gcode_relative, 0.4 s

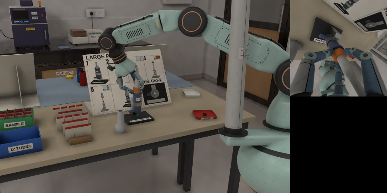R 299 508 152, 16 -43 -89, 30 -84 46, 33, tips 0 -23 146, 21 12 146, -23 13 147. Base. Camera -902 532 555, 94 -5 -35, -5 -100 1

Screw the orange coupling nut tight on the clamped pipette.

G91 G1 X0.2 Y0.7 Z0.9 A0.1 B-0.4 C-5.8 S37.3
M100 (thumb) 0.0 -9.6 2.6
M100 (index) 15.5 4.1 5.0
M100 (middle) -15.3 8.7 5.9
